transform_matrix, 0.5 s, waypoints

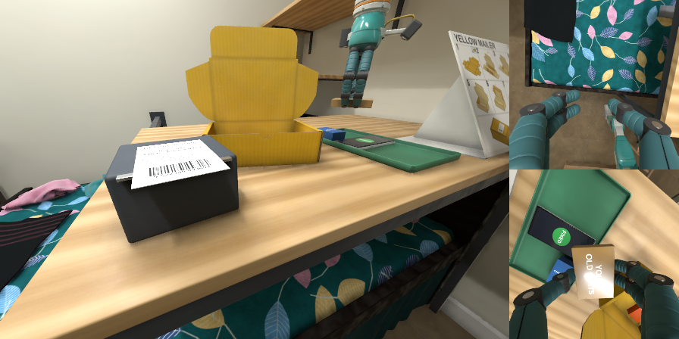R 474 -428 962, 0 -1 -100, -55 83 -1, 49, tips 0 -33 145, 12 33 146, -12 33 146. L 436 321 984, 18 0 -98, 1 -100 0, 39, tips 0 29 145, 12 -28 146, -12 -28 146. Base. Head -26 24. Camera 183 -40 980, 82 -40 -41, -44 -90 0
right matrix: -0.835 -0.550 0.004 0.474 -0.550 0.835 -0.007 -0.428 0.001 -0.008 -1.000 0.962; gripper: 0.049; thumb: 0.000 -0.033 0.145; index: 0.012 0.033 0.146; middle: -0.012 0.033 0.146
left matrix: 0.983 0.008 0.183 0.436 0.009 -1.000 -0.002 0.321 0.183 0.003 -0.983 0.984; gripper: 0.039; thumb: 0.000 0.029 0.145; index: 0.012 -0.028 0.146; middle: -0.012 -0.028 0.146
base: 0.000 0.000 0.000
head: -0.453 0.420

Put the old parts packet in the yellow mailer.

right matrix: -0.999 -0.050 -0.007 0.507 -0.050 0.999 -0.001 -0.294 0.007 0.000 -1.000 0.970; gripper: 0.034; thumb: 0.000 -0.014 0.140; index: 0.012 0.019 0.143; middle: -0.012 0.019 0.143
left matrix: 0.983 0.008 0.183 0.437 0.009 -1.000 -0.002 0.321 0.183 0.003 -0.983 0.984; gripper: 0.040
head: -0.454 0.422
